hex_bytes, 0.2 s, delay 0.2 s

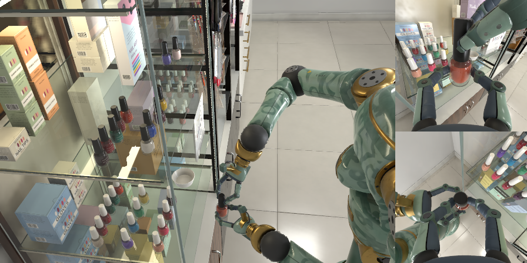R 13 709 619, -49 76 -42, -65 0 76, 13, tips 0 -12 97, 0 12 97. L 12 752 615, -64 14 75, 76 0 65, 21, tips 0 15 96, 0 -17 97. Camera 1855, -4 62 78, 100 7 0

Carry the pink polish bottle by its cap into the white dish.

800800800800800800FFF80080080080080080080080080080080080069180089480280077B801
